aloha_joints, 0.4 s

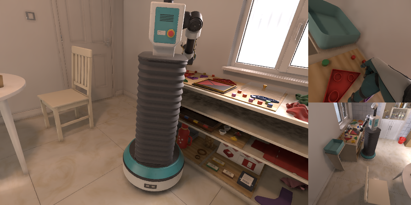R joints 32 3 83 -7 -78 14, 602 -279 952, 2 0 -100, 96 -28 2, 68, tips 15 -10 124, 15 102 125, 6 44 75, -10 40 66, -22 39 60. Torso joints 410. Base. Camera -1173 -19 1215, 92 4 -40, 8 -99 7
[0.558, 0.048, 1.456, -0.127, -1.363, 0.253, 0.70, 0.015, -0.010, 0.124, 0.015, 0.102, 0.125, 0.006, 0.044, 0.075, -0.010, 0.040, 0.066, -0.022, 0.039, 0.060, 0.410, 0.000, 0.000, 0.000]

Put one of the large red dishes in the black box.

[0.552, -0.019, 1.333, -0.373, -1.314, 0.573, 0.58, 0.015, -0.003, 0.125, 0.015, 0.097, 0.125, 0.006, 0.044, 0.074, -0.010, 0.040, 0.067, -0.020, 0.039, 0.060, 0.410, 0.000, 0.000, 0.000]
